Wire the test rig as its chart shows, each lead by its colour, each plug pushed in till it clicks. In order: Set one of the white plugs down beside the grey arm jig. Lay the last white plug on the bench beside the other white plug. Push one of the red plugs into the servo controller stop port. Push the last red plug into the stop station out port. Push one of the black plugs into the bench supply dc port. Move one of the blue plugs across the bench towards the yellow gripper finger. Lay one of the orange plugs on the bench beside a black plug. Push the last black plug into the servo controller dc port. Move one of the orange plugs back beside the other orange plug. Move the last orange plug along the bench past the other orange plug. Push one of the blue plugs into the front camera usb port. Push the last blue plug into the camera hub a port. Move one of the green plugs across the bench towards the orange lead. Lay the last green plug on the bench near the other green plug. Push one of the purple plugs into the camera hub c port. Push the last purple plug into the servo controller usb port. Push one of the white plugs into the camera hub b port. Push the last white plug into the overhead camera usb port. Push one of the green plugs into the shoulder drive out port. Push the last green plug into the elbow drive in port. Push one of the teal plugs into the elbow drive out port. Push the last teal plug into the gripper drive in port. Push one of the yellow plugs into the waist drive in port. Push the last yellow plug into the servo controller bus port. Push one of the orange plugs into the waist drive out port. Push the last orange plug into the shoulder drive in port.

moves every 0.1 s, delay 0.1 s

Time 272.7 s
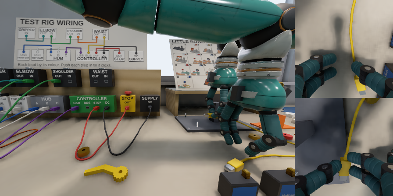C509 R553526333489599500500500400008t500488643i512513645m488514646e612477281 L548534303498600504507504400021t500519645i512481646m488482647e476465296 E500509

L485477484498498507500
L488483487498499506500
L493491493
hold
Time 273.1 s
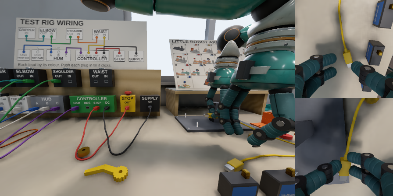C509 R553526333489599500500500400008t500488643i512513645m488514646e612477281 L542525297489599502509503400021t500519645i512481646m488482647e474458296 E500509

L500500500
hold
L500500500500499500500
L499502499500497500500
